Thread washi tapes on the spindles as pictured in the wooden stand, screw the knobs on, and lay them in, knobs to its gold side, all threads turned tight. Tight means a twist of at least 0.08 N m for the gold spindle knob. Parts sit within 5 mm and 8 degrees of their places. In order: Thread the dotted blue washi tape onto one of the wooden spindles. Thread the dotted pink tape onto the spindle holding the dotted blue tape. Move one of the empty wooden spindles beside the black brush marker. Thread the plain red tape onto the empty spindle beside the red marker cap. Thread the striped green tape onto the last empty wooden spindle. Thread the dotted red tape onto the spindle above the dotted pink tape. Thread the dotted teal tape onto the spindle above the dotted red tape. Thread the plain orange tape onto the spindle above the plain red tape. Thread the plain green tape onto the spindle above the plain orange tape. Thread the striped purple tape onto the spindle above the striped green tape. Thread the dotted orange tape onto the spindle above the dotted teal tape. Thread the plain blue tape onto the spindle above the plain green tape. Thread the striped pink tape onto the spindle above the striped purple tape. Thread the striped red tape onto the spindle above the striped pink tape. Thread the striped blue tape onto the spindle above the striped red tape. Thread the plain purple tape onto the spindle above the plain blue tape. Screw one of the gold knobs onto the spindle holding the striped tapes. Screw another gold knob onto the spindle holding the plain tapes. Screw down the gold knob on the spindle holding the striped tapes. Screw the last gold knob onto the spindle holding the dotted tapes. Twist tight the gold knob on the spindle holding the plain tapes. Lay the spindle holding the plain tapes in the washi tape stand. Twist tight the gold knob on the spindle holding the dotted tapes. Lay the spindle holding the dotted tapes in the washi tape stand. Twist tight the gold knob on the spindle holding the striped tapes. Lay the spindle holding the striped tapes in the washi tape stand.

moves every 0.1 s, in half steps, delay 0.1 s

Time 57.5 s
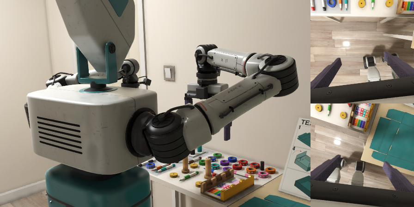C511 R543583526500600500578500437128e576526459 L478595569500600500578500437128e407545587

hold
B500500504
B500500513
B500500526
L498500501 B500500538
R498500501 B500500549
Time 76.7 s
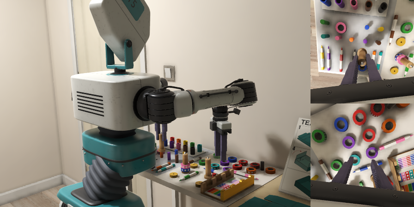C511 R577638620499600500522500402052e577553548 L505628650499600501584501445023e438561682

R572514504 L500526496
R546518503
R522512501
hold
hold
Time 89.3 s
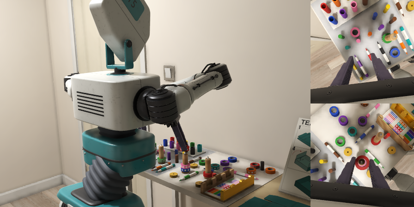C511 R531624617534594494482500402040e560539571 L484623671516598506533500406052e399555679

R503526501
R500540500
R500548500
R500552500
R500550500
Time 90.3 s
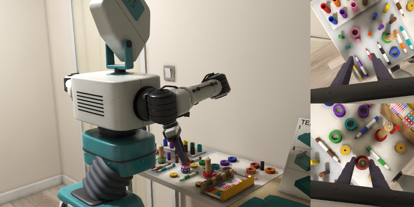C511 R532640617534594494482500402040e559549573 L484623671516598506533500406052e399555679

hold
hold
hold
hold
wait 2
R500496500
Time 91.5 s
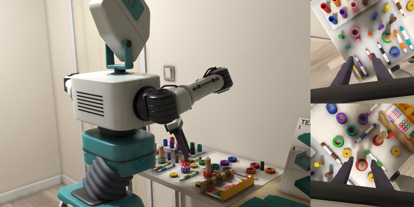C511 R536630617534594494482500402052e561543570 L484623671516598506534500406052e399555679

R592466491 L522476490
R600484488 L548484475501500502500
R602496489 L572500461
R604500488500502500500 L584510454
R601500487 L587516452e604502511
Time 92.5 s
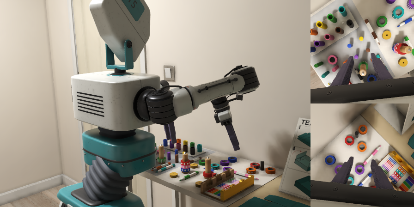C511 R593623610533594494481500402052e578540542 L523627649515599506534501406052e447556681

R602504489 L587522452
R600512488499502498500 L586522453
R593526490 L586522453
R579548493 L586522453
R560566495502500499500 L586522453
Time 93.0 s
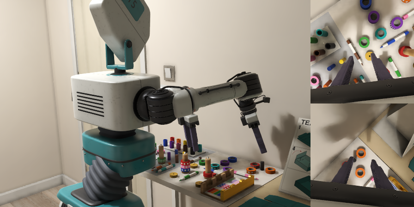C511 R620630607532594492480499402052e579547542 L547633636515599506534501406052e472560668

R533562497 L582524455
R512548500 L577526458
R501526502 L558526469
L537524481
L517514493
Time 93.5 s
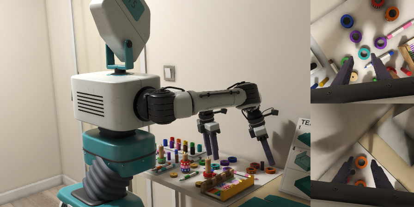C511 R624640607533594493480500402052e579554544 L565640625515599506534501406052e487564652

L504504500
hold
hold
L500516500501500497500
L500534500
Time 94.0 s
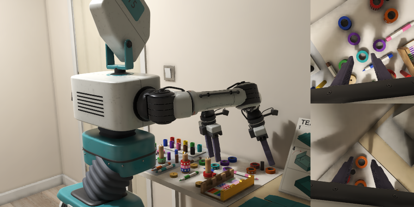C511 R624640607533594493480500402052e579554544 L566642625516598506533500406052e487565652

L501538502499500498500
L500536500
L500526500
L500516500
hold
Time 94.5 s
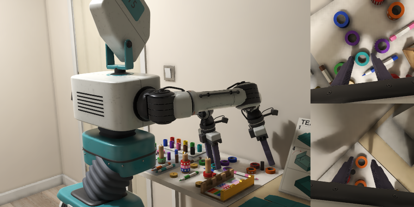C511 R624640607533594493480500402052e579554544 L566650625517598506533500406052e487570651

L500502500
L500500500500500500486
hold
hold
hold
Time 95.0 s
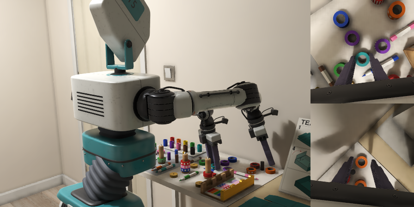C511 R624640607533594493480500402052e579554544 L566651626517598506533500406041e487570651

L500496500
L497480499
L490460499
L468440493
L445428488
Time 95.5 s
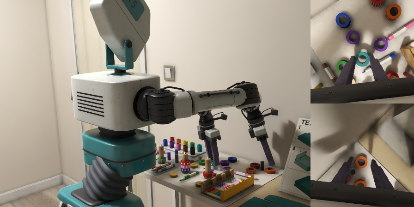C511 R624640607533594493480500402052e579554544 L564644625517598506533500406041e486567653

R500500500 L428428484
L420432482
L417434481
L417438481
L419452480
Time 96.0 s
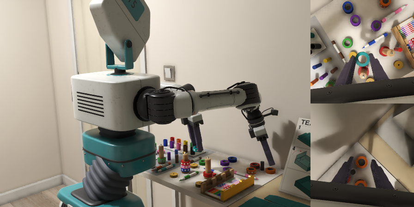C511 R624640607533594493480500402052e579554544 L542623620518598506533500406041e474555667

L425472483
L455504489
L484532496
L497528499
hold
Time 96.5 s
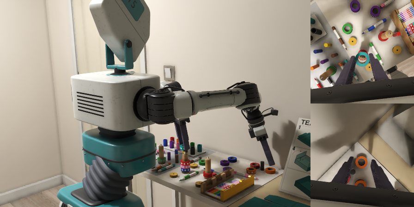C511 R624640607533594493480500402052e579554544 L531624617517598506533500406041e470555670

hold
hold
L503516501
R500502500 L504530500501500502500
R500518500 L504534500
R498534501499502498500 L502532499
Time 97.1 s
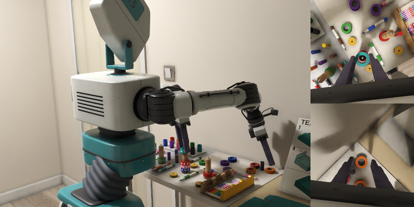C511 R624641607533594493480500402052e579555544 L532628617516599506534500406041e471558669

R498538501 L500534500
R500534500 L500532500
R500526500 L500524500
R500518500 L500516500
R500508500 L500508500
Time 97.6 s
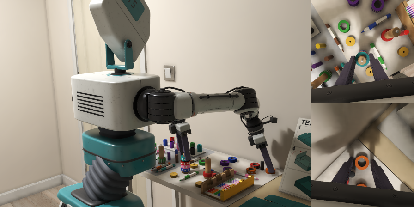C511 R624650607533594492479500402052e578559546 L532636617516598506533500406041e471562669

hold
hold
R500500500502500499486 L500500500500500500511
hold
hold
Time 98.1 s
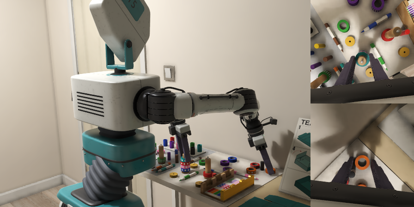C511 R624650607534594493479500402052e578559546 L532637617517598506533500406041e471562669

hold
hold
hold
R500496500 L500498500
R500478500500500500496 L500484500
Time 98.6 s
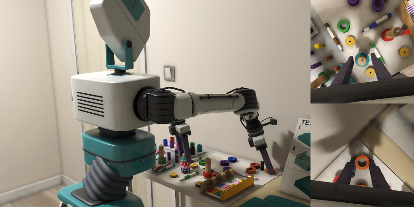C511 R624650607534594493479501402041e578559546 L532637617516598506533500406052e471562669

R497458499 L499464503
R483438498e505456488 L500442512e497486502
R463428496498502501500 L498428524e483462515
R435436492498504501500 L496436549
R413452490498504501500 L497454571
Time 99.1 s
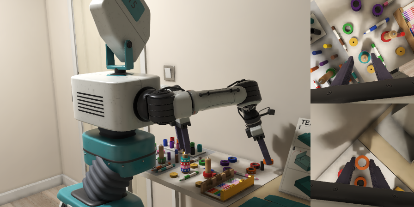C511 R618636607534594493478501402041e580548541 L532623622517598506533500406052e467554672

R403464489498504501500 L496476585
R402468490499506503500 L496492593
R401470488499506503500 L498506592
R399472489498504501500 L497514583
R400472491498504501500 L496522558
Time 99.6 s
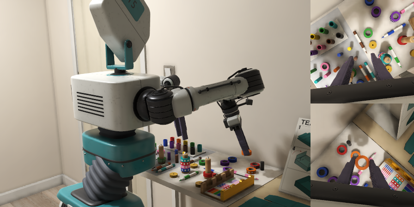C511 R594626604534594492475501403041e580541538 L531619643517598506533500406052e455553678

R399470489498506501500 L497526532
R399472489 L499516514
R400476491499504503500 L500504504
R405488492501506502500e482482536
R416504491
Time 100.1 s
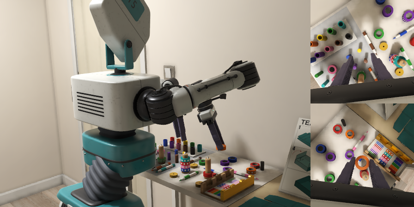C511 R563618600533594490470501405041e576534545 L530623652516598506533500406052e451555679

R450524494498502501500
R486538499
R500528500
hold
R500500500
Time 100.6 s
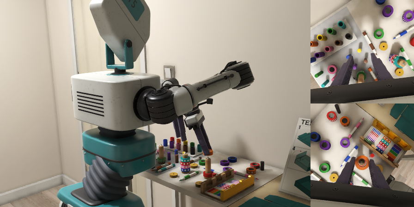C511 R554624599533594489469500405041e574536549 L530623652516598506533500406052e451555679

hold
R501502502
R500514500
R500528500501498502500
R500538500
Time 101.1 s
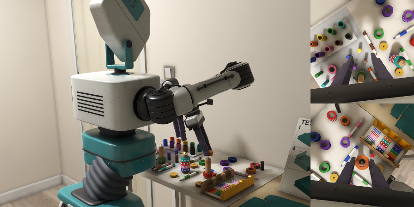C511 R554625599533594489469500405041e574537550 L530623652516598506533500406052e451555679

R500542500
R500544500
R500544500502500499500
R500546500
R500542500
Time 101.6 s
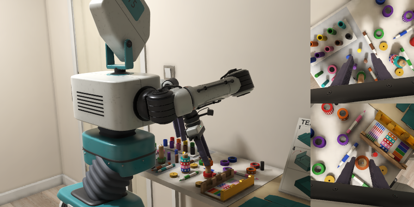C511 R554637599532594490469500405041e575544551 L530623652516598506533500406052e451555679

R498530501
R500518500500500500511
hold
R500502500
hold
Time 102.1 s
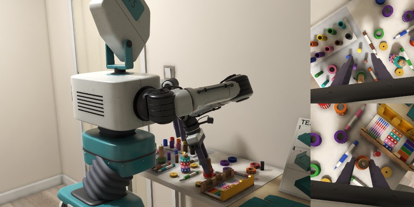C511 R555644599533594490469501405041e575548553 L530623652516598506533500406052e451555679

hold
hold
R500496500
R500480500
R500458500
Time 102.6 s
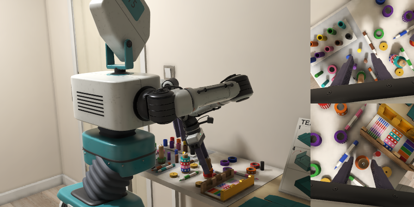C511 R554643599533594490469500405052e575548553 L530623652516598506533500406052e451555679

R500430500
R503412501
R519416505500494504500
R540438509501486509500 L502502499
R565478513503480512500e519490445 L516510491
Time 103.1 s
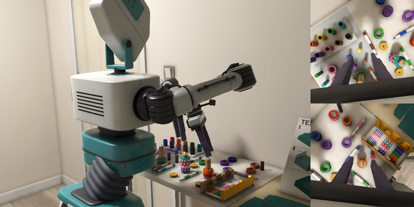C511 R557623600531595492473501404052e576538547 L530623652517598506533500406052e451555679

R586516517503476517500 L533520481498500501500
R594534519503474517500 L555532471
R592540518503472517500 L572544465
R592540518501472518500 L577548462
R591542517501472518500 L575550461
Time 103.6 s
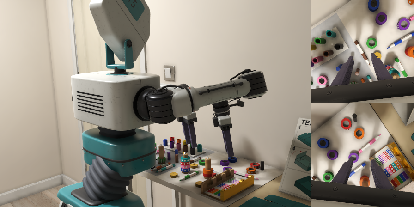C511 R584630606514599500499500400052e582545533 L546633644515599505533500406052e467560671

R588544516500472516500 L555544471
R581542516499474514500 L534536483
R558538512500480512500 L515520494
R537532508500486507500
R516518504499492503500
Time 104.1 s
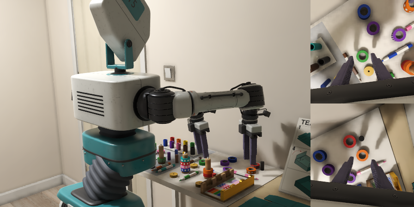C511 R602640609500600500518500402052e581554538 L555641639516599505534500406052e475564665

hold
hold
L502500499
hold
L500510500
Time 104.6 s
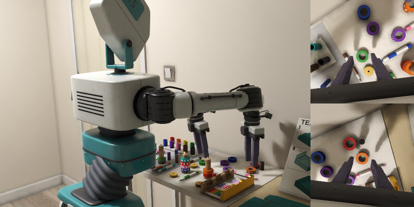C511 R603641609500600500521500402052e580556540 L555641639516599506533500406052e475564665

L501526502
L503536501502500499500
L500538500
L500530500
L500522500
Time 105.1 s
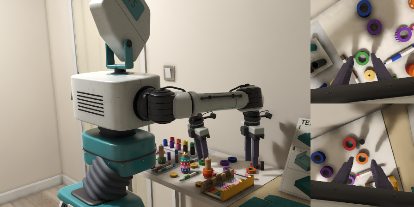C511 R603641609500600500521500402052e580556540 L555649639516598506534500406052e476568664

L500512500
hold
hold
L500500500500500500486
hold
hold
